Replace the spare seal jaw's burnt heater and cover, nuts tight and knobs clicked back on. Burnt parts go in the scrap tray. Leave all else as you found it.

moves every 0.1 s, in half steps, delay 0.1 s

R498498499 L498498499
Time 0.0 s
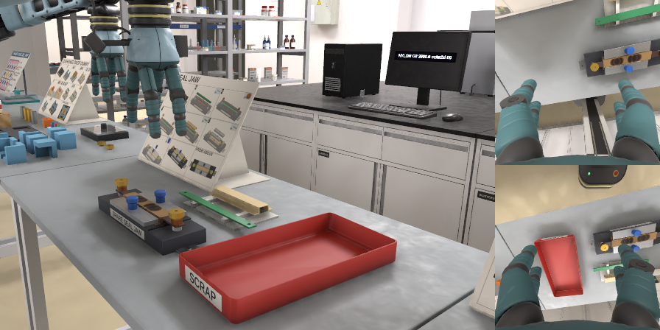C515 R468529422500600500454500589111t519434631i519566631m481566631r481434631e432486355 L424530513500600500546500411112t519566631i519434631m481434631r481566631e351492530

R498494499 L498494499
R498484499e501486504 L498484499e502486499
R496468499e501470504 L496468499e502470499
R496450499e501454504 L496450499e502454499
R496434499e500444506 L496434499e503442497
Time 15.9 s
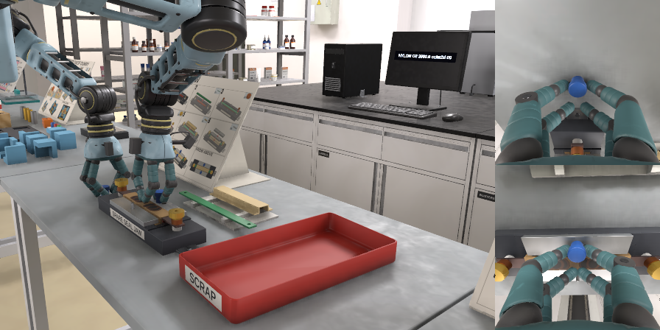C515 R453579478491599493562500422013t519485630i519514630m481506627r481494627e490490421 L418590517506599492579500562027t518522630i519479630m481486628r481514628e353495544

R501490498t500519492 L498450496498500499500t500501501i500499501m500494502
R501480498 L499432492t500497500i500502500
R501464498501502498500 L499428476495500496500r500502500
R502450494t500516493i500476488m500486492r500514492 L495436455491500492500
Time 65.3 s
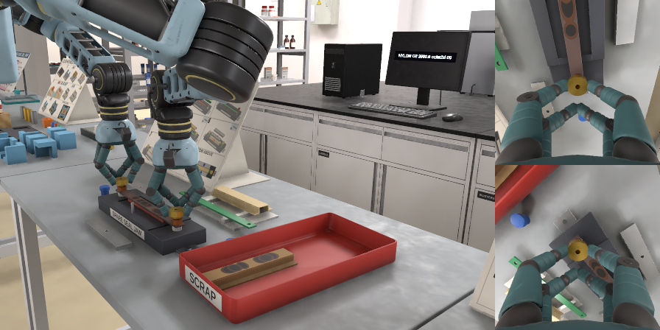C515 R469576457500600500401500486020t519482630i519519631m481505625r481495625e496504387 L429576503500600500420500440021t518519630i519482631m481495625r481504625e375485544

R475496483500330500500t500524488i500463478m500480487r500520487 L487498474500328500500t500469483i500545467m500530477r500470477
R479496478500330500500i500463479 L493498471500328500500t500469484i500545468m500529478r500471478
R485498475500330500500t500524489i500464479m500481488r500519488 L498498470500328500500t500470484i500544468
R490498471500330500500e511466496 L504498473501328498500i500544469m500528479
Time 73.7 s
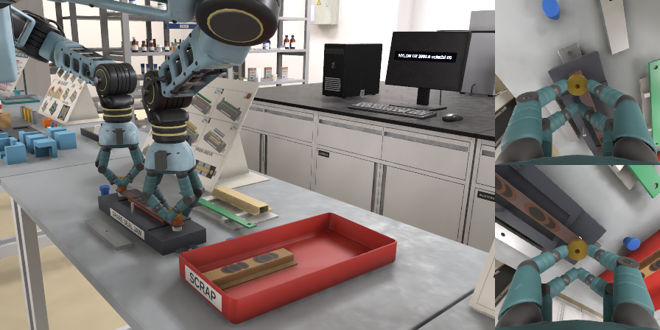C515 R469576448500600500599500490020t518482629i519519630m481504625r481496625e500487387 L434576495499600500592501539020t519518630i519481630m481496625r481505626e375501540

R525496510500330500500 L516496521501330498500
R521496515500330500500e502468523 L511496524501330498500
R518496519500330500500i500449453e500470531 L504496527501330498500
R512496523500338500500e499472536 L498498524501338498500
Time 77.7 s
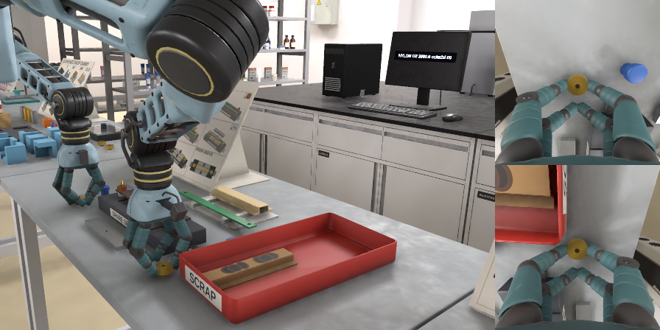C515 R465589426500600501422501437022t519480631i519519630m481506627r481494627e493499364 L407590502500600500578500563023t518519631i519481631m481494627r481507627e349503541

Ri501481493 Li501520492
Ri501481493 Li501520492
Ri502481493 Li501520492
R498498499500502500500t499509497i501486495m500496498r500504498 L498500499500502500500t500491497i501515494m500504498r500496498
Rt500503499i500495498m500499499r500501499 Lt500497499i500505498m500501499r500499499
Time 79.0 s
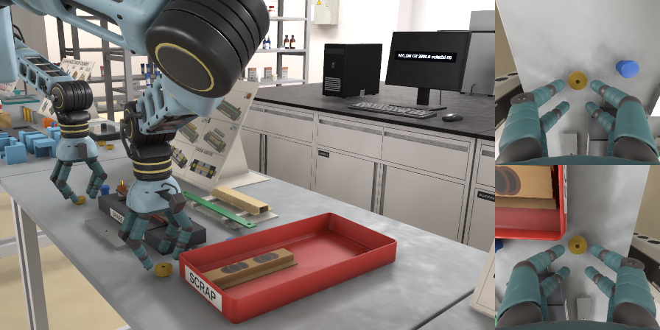C515 R466582427500600501421501439034t519475631i519525631m481522630r481478630e493497362 L407582502500600500579500561035t519525631i519474631m481478630r481522630e348500542

R501422547502498504500r500497501 L542422490497498497500r500503501
R503448582503498505500e524494566 L578448483495498496500i500501500
R506472613506498505500e526506595 L607470479494498495500
R506488629506498505500 L622488473493498497500
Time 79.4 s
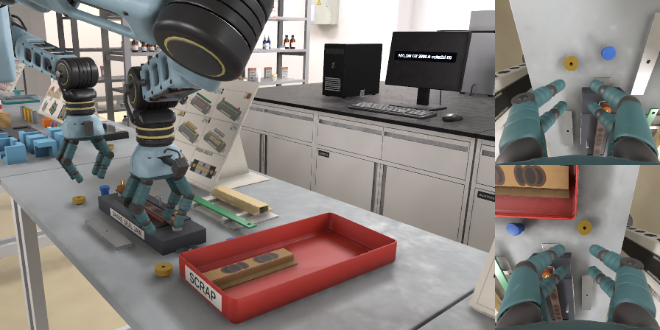C515 R466573434499600502421500438033t519475631i519525631m481524630r481476631e495495365 L414573501502600498579500562034t518525631i519475631m481476631r481524631e351498543

R505500627506498505500 L621500472494500495500
R501516601 L594518476495500496500
R499530568506500502500 L561532482
R498538537 L532538490
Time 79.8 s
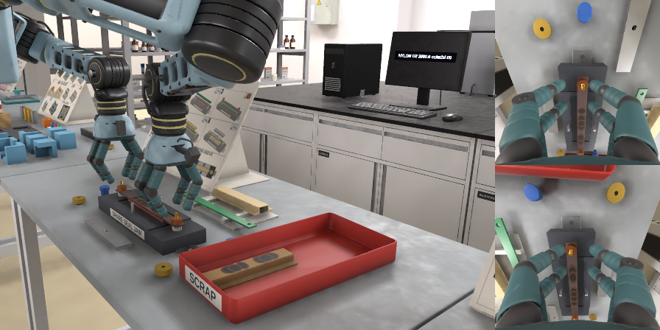C515 R467574454496600504422499438033t519475631i519525631m481524631r481476631e498498383 L433574497503600495579501562033t518525631i519475631m481476631r481525631e369503541

R497536516 L512536494
R498530506 L503528497500500497500
R499520502 L500520497
L498512499
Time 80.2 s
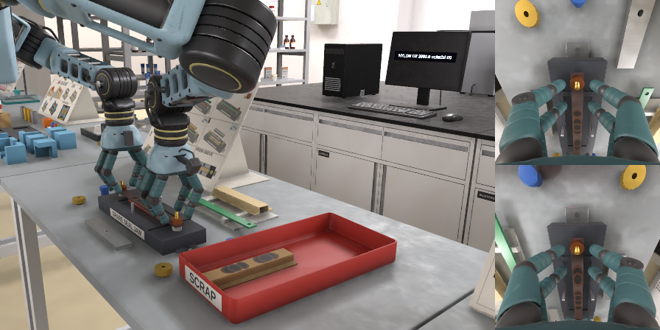C515 R467579456496600506422500438033t519475631i519525631m481524631r481476631e497501386 L434579496504600495578500562033t518525631i519475631m481476631r481525631e370505539

hold
hold
hold
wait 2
R497500497t500512500i500489500m500489500r500512500 Lt500488500i500512500m500511500r500488500
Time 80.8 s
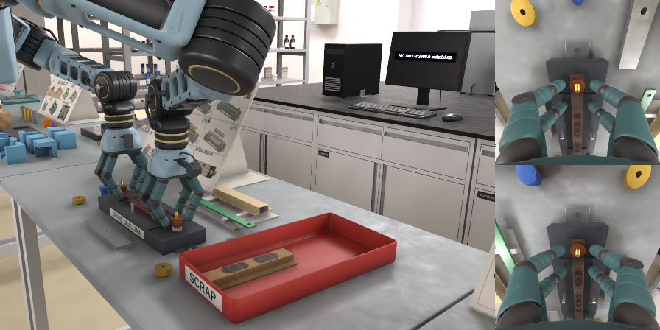C515 R467580456496600506422500438033t519475631i519525631m481524631r481476631e497501385 L435580496504600495578500562033t518525631i519475631m481476631r481525631e370505539

R497502497500502500500 L498498499500502500500
Rt500511500i500489500m500489500r500511500 Lt500489500i500511500m500511500r500489500
Rt500502499i500497499m500497499r500504499 Lt500498499i500504499m500503499r500496499
Rt500504498i500492497m500495498r500505497 Lt500495497i500509496m500505497r500494497
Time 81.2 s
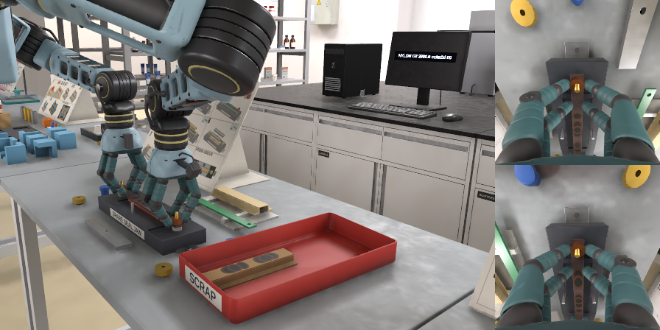C515 R467580456496600506421500438017t519484632i519518632m481514631r481487631e497501385 L435580496504600495579500561017t518516632i519482632m481487631r481513631e370505539

Rt500507496i500487494m500492496r500509495 Lt500493496i500514494m500508496r500491495
Ri500488495
Rt500509497i500487495m500493497r500508497 Lt500491497i500514495m500507498r500493497
Rr500504499
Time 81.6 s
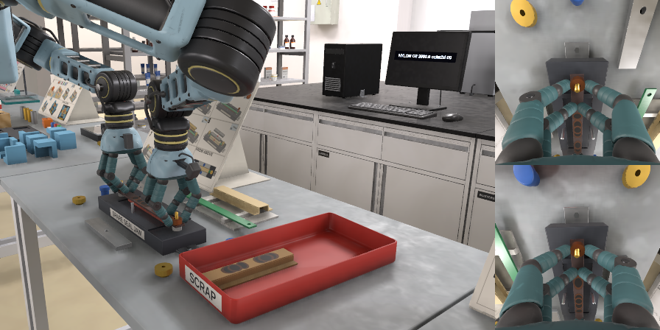C515 R467580456496600506421500439016t519484630i519516630m481508627r481494627e497501385 L435580496504600494579500561015t518516630i519484631m481493627r481506627e370505539

R498496499 L497496497
R498486499t500507498i500489497m500499500r500501500 L497486497
R498470499 L498470499
R498446499 L498448499
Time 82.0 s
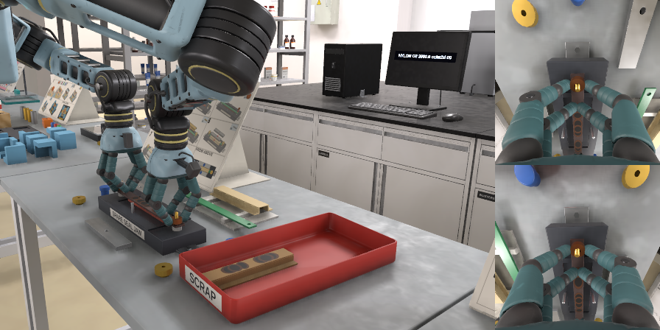C515 R467579456496600506421500439016t519484631i519516631m481508628r481494628e497501385 L434579496504600494579500561015t518515630i519484631m481493628r481506627e370505539

R503432497i500489496 L496432502
R515440494 L487440513
R534464486t500508497i500487495m500497499r500503499 L476462527e469470516
R563498479t500509497m500496499 L457498550
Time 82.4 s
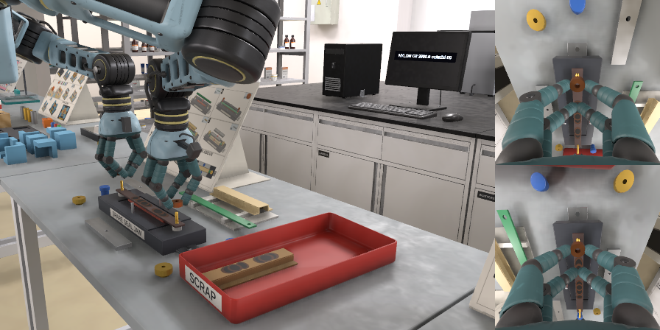C515 R468571455496600506421501439016t519484631i519516631m481508628r481494628e498498384 L434570497504600495579500561015t518515630i519484631m481493628r481506627e369502541

R588524471 L442524572
R609542464 L430544587500498500500
R614552461498498499500 L424554590
R597556466 L434556578
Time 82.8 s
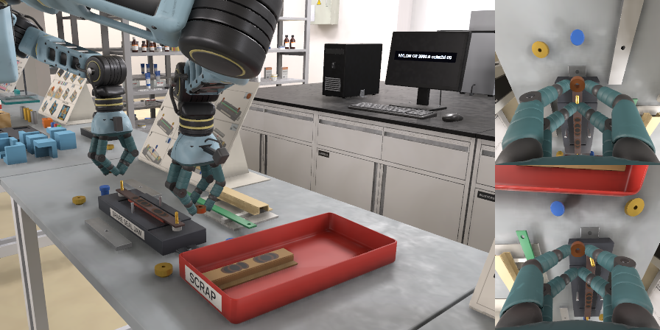C515 R481574451495600506421500438015t519485631i519516631m481507628r481494628e498496378 L426574507504600494579500562015t518515630i519484631m481493628r481506627e359499543

R573554474 L448556558
R542548483e498506499 L468548536
R523538490501500498500 L483538517
R509526495 L492526507
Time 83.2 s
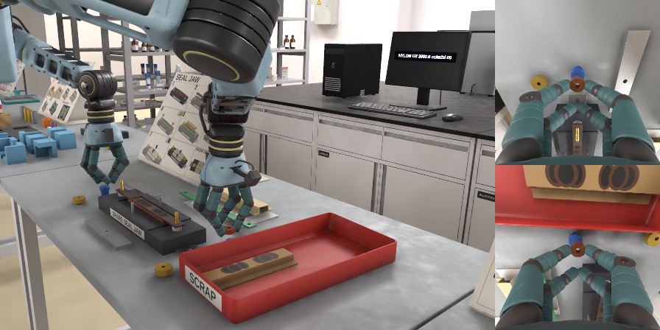C515 R492583448495600505422500438015t519485631i519516631m481507628r481494628e497497375 L418583517504600494579500562015t518515630i519484631m481493628r481506627e349498543

R503518497 L497518500
hold
hold
hold
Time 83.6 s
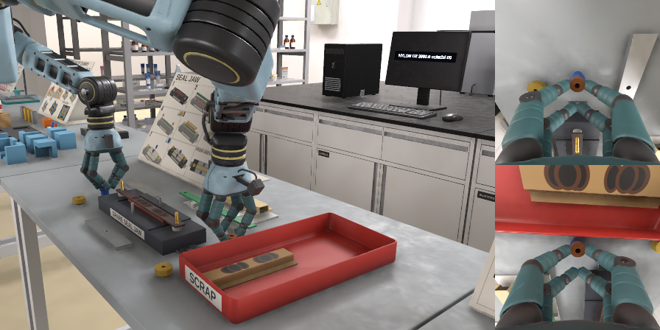C515 R493585447496600506422500438015t519485631i519516631m481507628r481494628e497497375 L418585517504600494579500562015t518515630i519484631m481493628r481506627e349499542

hold
R498500499500502500500t500504499i500493498m500498499r500502499 Lt500496499i500507497m500502499r500498499
Rt500501500i500501500m500499500r500499500 L498500499500502500500t500501500i500499500m500499500r500499500
Rt500498500i500502500m500502500r500498500 Lt500502500i500498500m500498500r500502500
R498498499t500496500i500504500m500505500r500496500 L498498499t500504500i500496500m500496500r500504500
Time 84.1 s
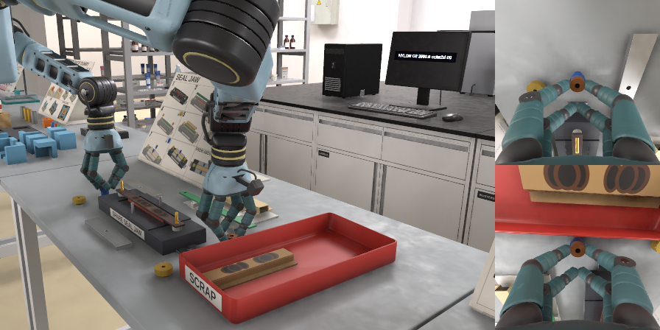C515 R493585448496600506421500438017t519484631i519518631m481507628r481493628e497497375 L418585517504600494579500562018t518516631i519483631m481492628r481507628e349499542

R498486499t500493500i500506500m500510501r500490501 L498494499t500506500i500495500m500491501r500510501
R498470499m500511502r500489502 L498488499m500489502r500511502
R496448502t500497500i500502500m500509502r500489502 L498480499t500503500m500490502r500510503
R487432507m500506502r500493502 L498470499i500499500m500493502r500507502
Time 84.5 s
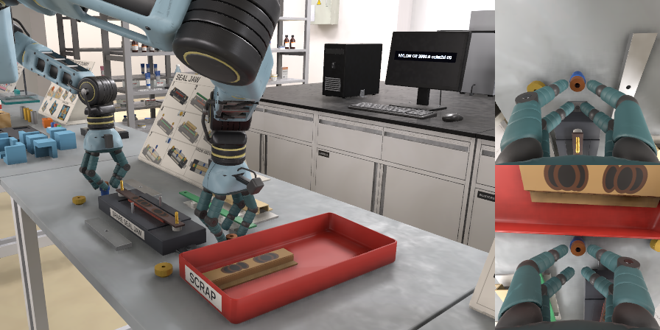C515 R493584447496600506421500438028t519478631i519522631m481515629r481486629e497497375 L418584517504600494579500561027t518522631i519478631m481485629r481514628e349499542

R467436522498500499500m500504501 L500464497r500505502
R441450537r500497501 L504460495502500501500
R415470555497500497500 L514460496503500503500m500498501
R395484569497500497500 L525460492505500504500
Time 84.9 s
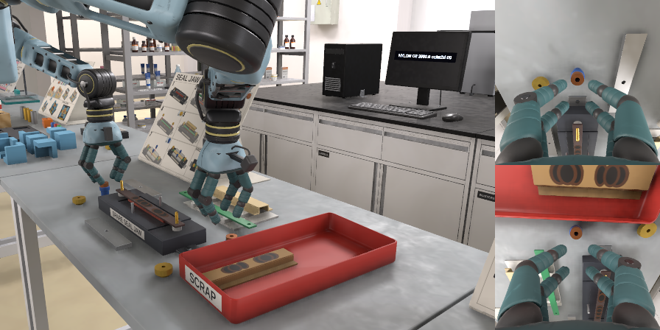C515 R489574450496600505421501438029t519478631i519523631m481521631r481479631e498494375 L418580517504600495579500561029t518522631i519477631m481479631r481521631e348497543

R383492578495500496500m500501500e496522610 L536462491506498505500r500501500e543496507
R376498580495498496500 L541464487506498505500e552496506
R376500580495498496500 L540468489506498505500
R377502578495498496500 L534472489
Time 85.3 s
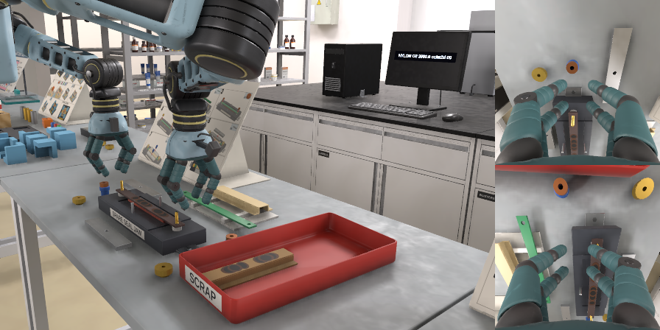C515 R473573461498600503421500438029t519478631i519523631m481522631r481478631e498498389 L423574516502600497579500562029t518522631i519477631m481478631r481522631e353496544

R388508572 L526478490503500503500
R401516562 L522482492
R430530541498500499500 L516486493502500501500
R457542524 L513490493
